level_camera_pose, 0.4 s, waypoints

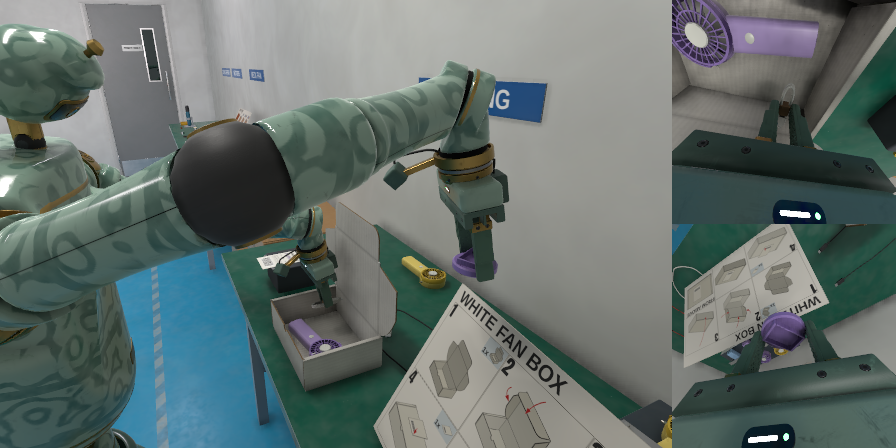R 180 252 495, 21 98 2, -3 -1 100, 56. L -36 527 843, 19 98 8, -40 0 91, 16. Base. Camera 605, -1 37 93, 100 2 0
R545563374521598502497499600056 L491632461519598508460500591016 B500500500

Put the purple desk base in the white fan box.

R545563374521598502497499600046 L491645461519598508460500591008
